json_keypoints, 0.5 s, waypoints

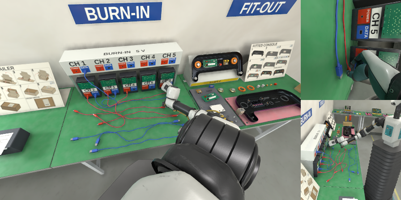R 375 -678 18, -4 -72 -70, 100 -5 0, 0, tips 15 37 124, 16 59 125, 7 44 69, -10 40 61, -21 40 55. Base. Head -49 49. Camera 53 -65 688, 42 -49 -76, -75 -66 2
{"arm": {"points": [379.5, -592.1, 101.4, 364.9, -677.5, 17.7, 384.9, -678.6, 17.7], "thumb": [14.6, 36.6, 124.1], "index": [15.8, 58.7, 125.0], "middle": [6.6, 44.1, 69.3], "ring": [-9.5, 40.4, 61.0], "little": [-20.7, 39.7, 55.2]}, "base": [0.0, 0.0, 0.000], "head": [-0.851, 0.848]}

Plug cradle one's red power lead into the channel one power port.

{"arm": {"points": [361.6, -506.4, 171.3, 356.3, -593.0, 87.7, 376.3, -592.0, 87.8], "thumb": [16.6, 46.8, 121.2], "index": [17.0, 49.6, 122.0], "middle": [6.6, 44.3, 63.5], "ring": [-10.4, 41.6, 56.6], "little": [-20.9, 40.6, 52.5]}, "base": [0.3, 0.6, 0.000]}
